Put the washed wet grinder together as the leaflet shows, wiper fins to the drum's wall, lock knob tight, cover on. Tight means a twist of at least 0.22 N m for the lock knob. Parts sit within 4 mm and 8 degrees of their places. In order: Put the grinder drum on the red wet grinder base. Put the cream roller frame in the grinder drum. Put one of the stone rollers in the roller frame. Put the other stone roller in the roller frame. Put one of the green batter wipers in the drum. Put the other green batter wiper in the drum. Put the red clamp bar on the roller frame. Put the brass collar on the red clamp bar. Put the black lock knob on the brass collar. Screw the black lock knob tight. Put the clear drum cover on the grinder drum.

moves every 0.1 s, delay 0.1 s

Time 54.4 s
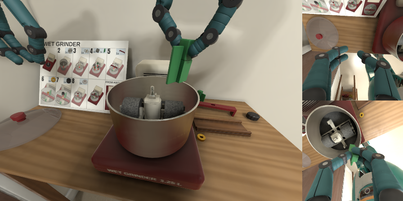C532 R508502291499599489591496459003t500490644i512506644m488515647e582454291 L435508306500600500599500483022t500520646i512481647m488481646e378455259 E498532

R471517493498474504500t500518491m500475488
R483526495499485503500m500475487
R493532497500494502500i500495498
R498532498
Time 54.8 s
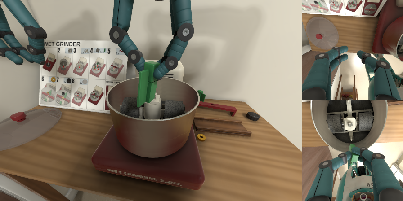C532 R499512288499599486599499484003t500490644i512506644m488515647e574462294 L435508306500600500599500483022t500520646i512481647m488481646e378455259 E498532

R500527498
R500515499
R500505499500500500500
hold
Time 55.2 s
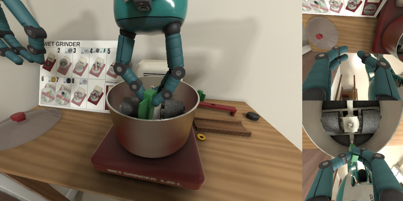C532 R499520288499599486599499484003t500490644i512506644m488514647e574466293 L435508306500600500599500483022t500520646i512481647m488481646e378455259 E498532

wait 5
Ri500496498m500474486
hold
hold
R499500501500494498500
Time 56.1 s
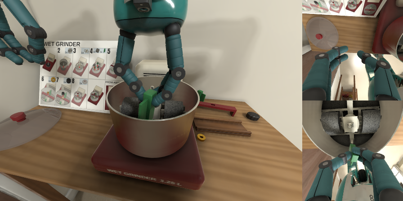C532 R499520288499599486599499484003t500490644i512506644m488514647e574466293 L435508306500600500599500483022t500520646i512481647m488481646e378455259 E498532

R497501502500488495500
R496502502500486494500
R496502502500486494500
R497502502499486494500
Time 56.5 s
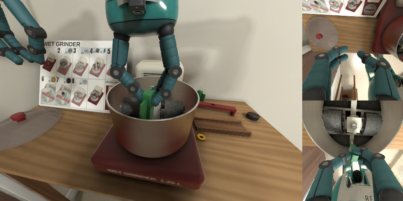C532 R498520289506599486600494498003t500490644i512506644m488514646e569465294 L435508306500600500599500483022t500520646i512481647m488481646e378455259 E498532

R498502502499488495500
R499505501500493497500
R500507500i500497499m500474485
R500508500
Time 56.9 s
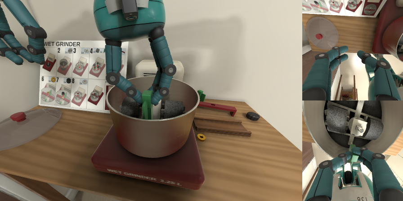C532 R498522289516598487598486515003t500490644i512506644m488514646e563465295 L435508306500600500599500483022t500520646i512481647m488481646e378455259 E498532

R500507500
R500505500
hold
hold
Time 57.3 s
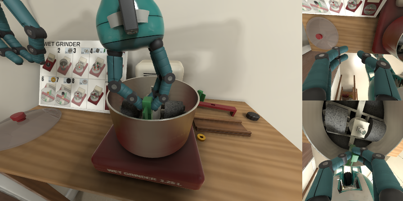C532 R498524289515598487598486515003t500490644i512506644m488514646e563466295 L435508306500600500599500483022t500520646i512481647m488481646e378455259 E498532

hold
hold
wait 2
R500506499
R500512499
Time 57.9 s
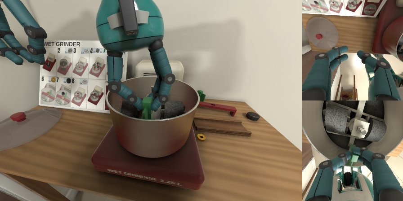C532 R498525289515598487598486514003t500490644i512506644m488514646e563467295 L435508306500600500599500483022t500520646i512481647m488481646e378455259 E498532

R500513500
R500511500
Ri500498500m500473485
hold
